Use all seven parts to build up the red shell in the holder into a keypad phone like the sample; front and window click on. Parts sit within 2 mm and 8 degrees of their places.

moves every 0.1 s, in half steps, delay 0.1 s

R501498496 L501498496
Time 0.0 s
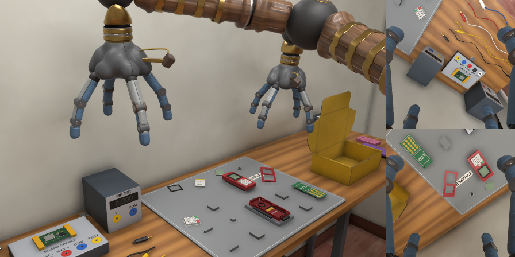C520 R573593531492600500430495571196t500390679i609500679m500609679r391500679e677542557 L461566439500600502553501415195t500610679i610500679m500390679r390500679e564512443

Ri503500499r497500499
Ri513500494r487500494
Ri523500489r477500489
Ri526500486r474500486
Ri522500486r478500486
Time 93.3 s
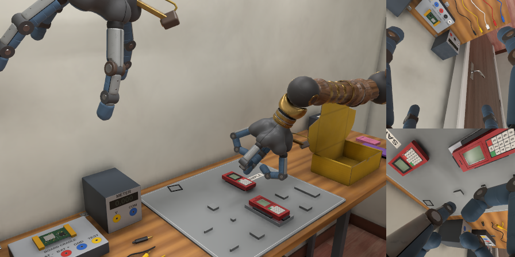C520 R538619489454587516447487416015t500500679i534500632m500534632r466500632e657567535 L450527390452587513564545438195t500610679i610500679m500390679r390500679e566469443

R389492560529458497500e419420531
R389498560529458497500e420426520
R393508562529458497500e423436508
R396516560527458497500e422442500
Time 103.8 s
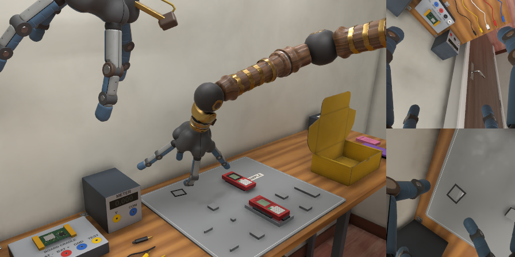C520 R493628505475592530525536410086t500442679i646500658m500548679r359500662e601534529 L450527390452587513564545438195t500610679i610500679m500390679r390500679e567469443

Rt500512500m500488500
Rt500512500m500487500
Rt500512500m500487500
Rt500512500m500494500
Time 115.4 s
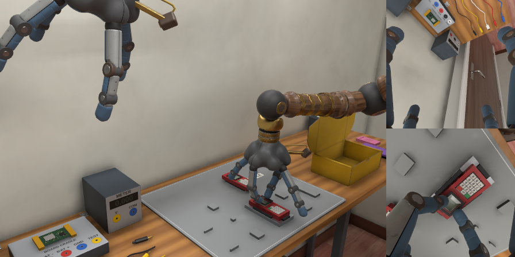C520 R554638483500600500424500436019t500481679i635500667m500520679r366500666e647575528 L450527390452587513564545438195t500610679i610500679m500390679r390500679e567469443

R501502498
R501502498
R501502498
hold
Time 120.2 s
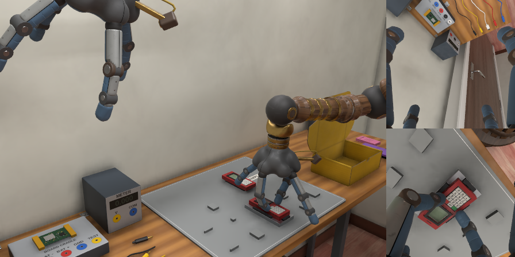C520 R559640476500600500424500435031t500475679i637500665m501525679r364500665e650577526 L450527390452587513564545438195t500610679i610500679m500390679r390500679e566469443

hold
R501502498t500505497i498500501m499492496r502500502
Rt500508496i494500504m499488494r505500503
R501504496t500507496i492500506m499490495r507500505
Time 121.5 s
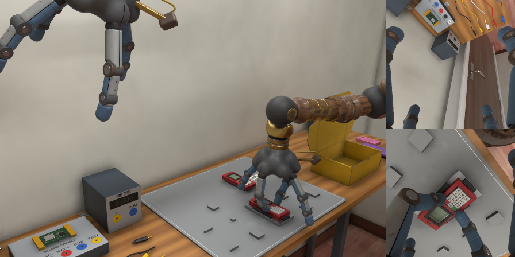C520 R559641476500600500424500435031t500475678i623500673m501525678r378500674e650577526 L450527390452587513564545438195t500610679i610500679m500390679r390500679e566469443

R501514498
Rt500507497i497500501m499489495r503500501
R501510498t500506497i499500501m499491496
R501504498t500505498i501500500m499493497r499500500
R501500498t500504499i504500499m499494498r496500499
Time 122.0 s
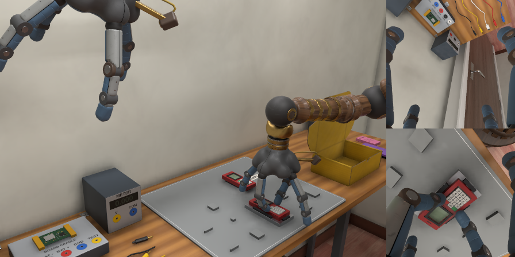C520 R559641476500600500424500435031t500475678i616500676m501525678r384500676e649577526 L450527390452587513564545438195t500610679i610500679m500390679r390500679e566469443

R501498498i506500497m499495498r494500497
Rt500503498i507500496r493500496
Rt500503498i507500496r493500496
Ri507500496m499496498r493500496
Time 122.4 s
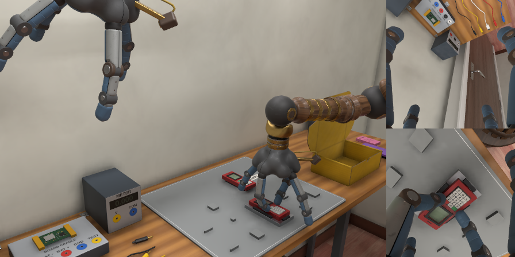C520 R559640476500600500424500435031t500475679i622500674m501525679r379500674e649577526 L450527390452587513564545438195t500610679i610500679m500390679r390500679e566469443

Rt500503499i506500496r494500497
Ri505500497r495500497
Rt500501499i507500496m499498499r493500496
Rt500499500i511500493m499501500r488500492
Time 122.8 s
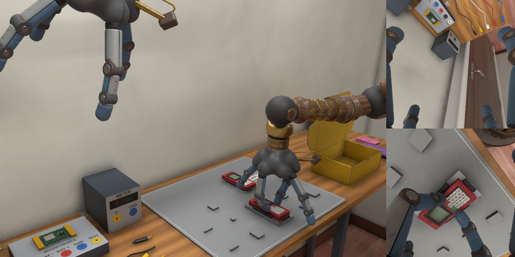C520 R559640476500600500424500435031t500475679i628500670m501525678r371500670e650577526 L450527390452587513564545438195t500610679i610500679m500390679r390500679e566469443

Rt500497500i514500490m499503500r485500489
Ri511500491
Rt500497501m499504501
R501498498t500497501m498504501r497500497
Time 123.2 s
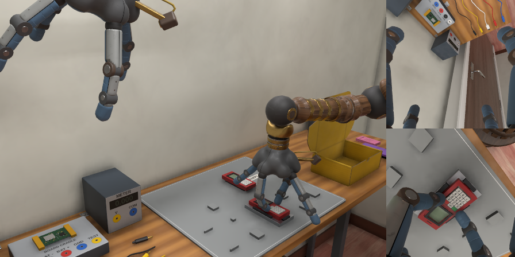C520 R559640476500600500424500435032t500474678i641500662m501525678r358500661e650577526 L450527390452587513564545438195t500610679i610500679m500390679r390500679e566469443

R501492496m498505501
R499488497t500497501m498505502
R495484502t500500501m498505502r496500497
R490484509t500501500
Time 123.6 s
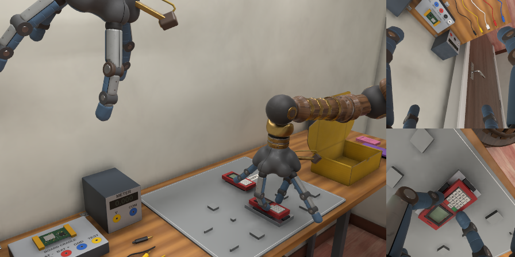C520 R559639476500600500424500435037t500471679i646500658m501527678r357500660e649577526 L450527390452587513564545438195t500610679i610500679m500390679r390500679e566469443

R484488520r497500497
R480494525500502500500m500499500r499500499
R482498521m501498500
R489502513m501498499
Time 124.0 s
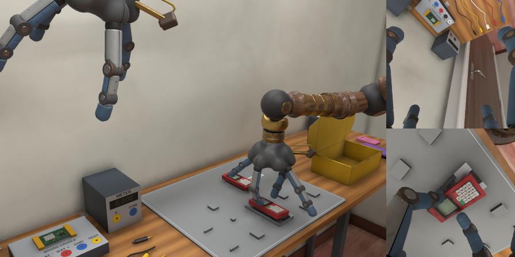C520 R555637480500600500424500435040t500472679i646500658m499531680r354500657e648575528 L450527390452587513564545438195t500610679i610500679m500390679r390500679e566469443

Rm501498499
R499498497
hold
hold
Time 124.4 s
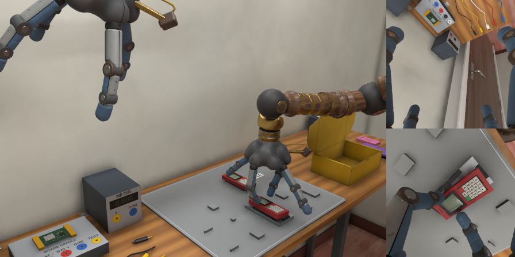C520 R554637482500600500424500435037t500472679i646500658m500529679r354500657e647574528 L450527390452587513564545438195t500610679i610500679m500390679r390500679e567469443

R507496492497504501500t500498500m500502500
R512494483495506502500
R518494474492508504500t500498500
R521496471492510506500
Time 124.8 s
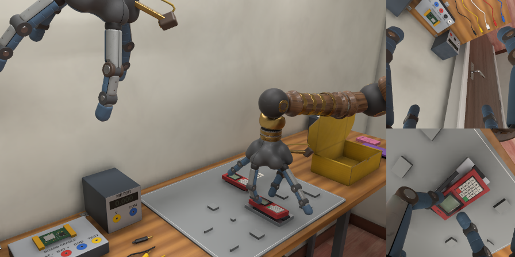C520 R555637481499600498422498437040t500470679i646500658m500530679r354500657e649576527 L450527390452587513564545438195t500610679i610500679m500390679r390500679e567469443

R518500474492508504500
R511506483495504502500
R503510491497502501500
R501512496e500498500
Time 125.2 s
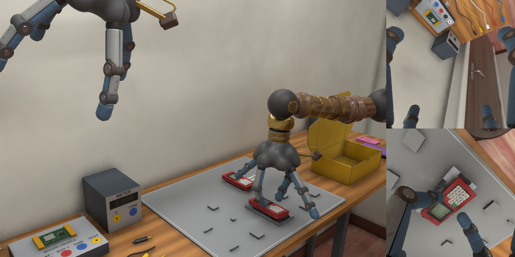C520 R558637476496600492419492442042t500469679i646500658m500530679r354500657e655580525 L450527390452587513564545438195t500610679i610500679m500390679r390500679e566469443

R501508496
R501504496
hold
R501498498
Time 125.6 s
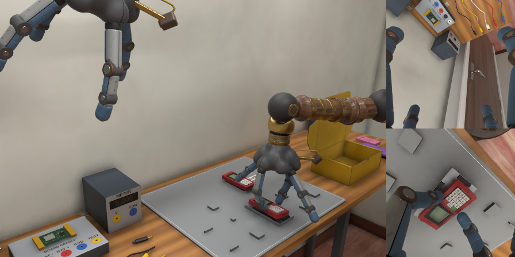C520 R558639475496600492419492443042t500469679i646500658m500530679r354500657e655580525 L450527390452587513564545438195t500610679i610500679m500390679r390500679e566469443

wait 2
Rt500503500m500497500
Rt500505500m500495500
Rt500505500
Rt500506500m500495500
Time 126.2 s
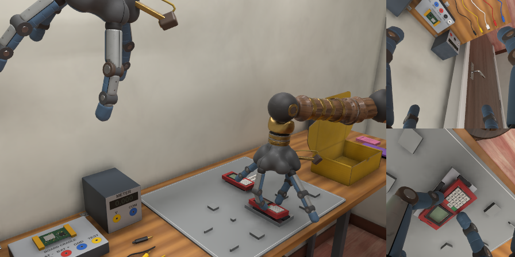C520 R558639476496600492419492442039t500471679i646500658m500529679r354500657e655580525 L450527390452587513564545438195t500610679i610500679m500390679r390500679e566469443

Rt500503500m500497500
Rt500503498i498500501m500495497r502500502
Rt500506496i493500506m500490495r507500506
Ri492500506
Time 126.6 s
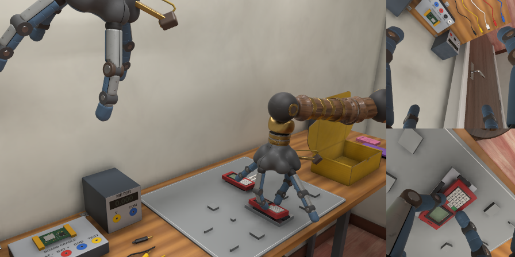C520 R558639476496600492419492442031t500475679i645500658m500526679r354500657e655580525 L450527390452587513564545438195t500610679i610500679m500390679r390500679e566469443

Rt500506497i492500506r508500506
Ri492500506r508500506
Ri492500505r508500506
Ri492500505r508500505
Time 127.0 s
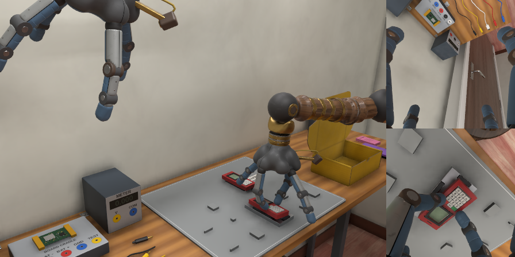C520 R558639475496600492419492442031t500475679i636500665m500526679r363500665e655580525 L450527390452587513564545438195t500610679i610500679m500390679r390500679e566469443

Ri492500505r508500505
Ri492500505r508500505
Ri492500504r508500505
Ri492500504r509500505
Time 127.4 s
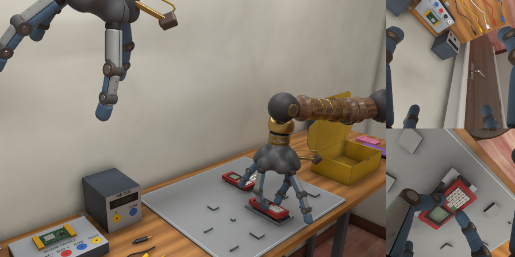C520 R558639475496600492419492442031t500475679i627500671m500526679r372500671e655580525 L450527390452587513564545438195t500610679i610500679m500390679r390500679e566469443

Ri493500504
hold
Ri496500502r504500502
hold
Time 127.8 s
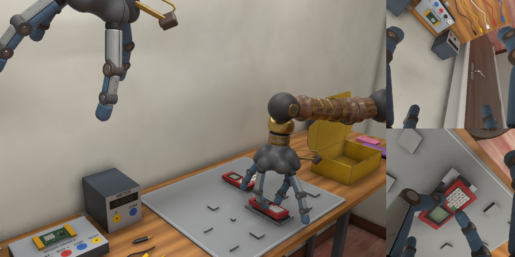C520 R558639475496600492419492442031t500475679i619500675m500526679r380500675e655580525 L450527390452587513564545438195t500610679i610500679m500390679r390500679e566469443

hold
R499500496
hold
hold
hold
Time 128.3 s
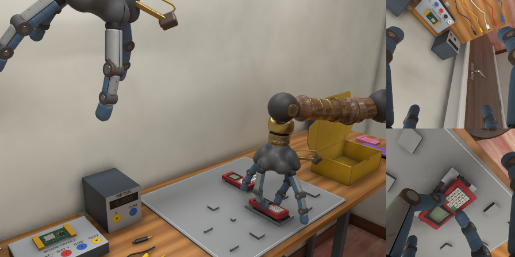C520 R558639475496600492419492442031t500475679i615500677m500526679r383500677e655580525 L450527390452587513564545438195t500610679i610500679m500390679r390500679e566469443

R501498498
R501496498
R503494499504496499500
R503494499508492496500
R503496497510492495500
R503498499510492495500
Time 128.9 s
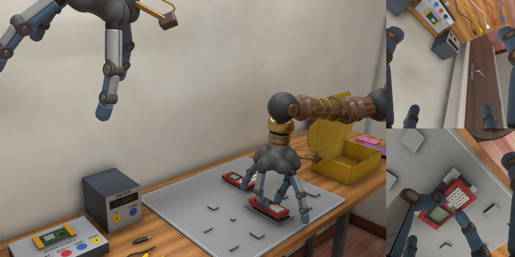C520 R558639476497600495420494440031t500475679i616500677m500526679r383500677e653578525 L450527390452587513564545438195t500610679i610500679m500390679r390500679e566469443

R503498499508494496500
R503498499505496498500
hold
hold
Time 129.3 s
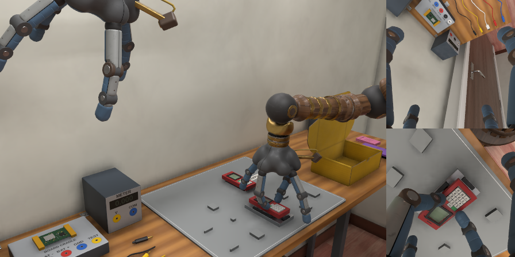C520 R559639476500600500423500436031t500475679i616500677m500526679r383500677e649577526 L450527390452587513564545438195t500610679i610500679m500390679r390500679e566469443

R501500498501500498500
hold
R501500498500500500500
R501500498
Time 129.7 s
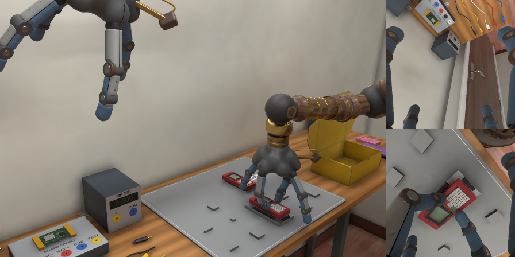C520 R559639476501600501423501436031t500475679i616500677m500526679r383500677e648576526 L450527390452587513564545438195t500610679i610500679m500390679r390500679e566469443

R501502496
R501504496
hold
hold
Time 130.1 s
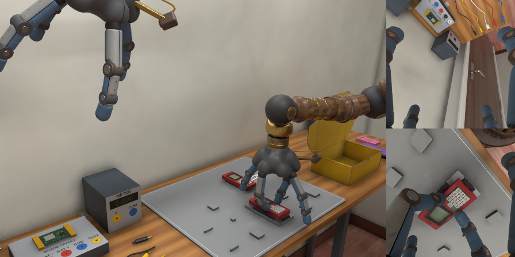C520 R559640476501600501423501436031t500475679i616500677m500526679r383500677e649577526 L450527390452587513564545438195t500610679i610500679m500390679r390500679e566469443

R501498498
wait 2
R501500498
hold
R503500499
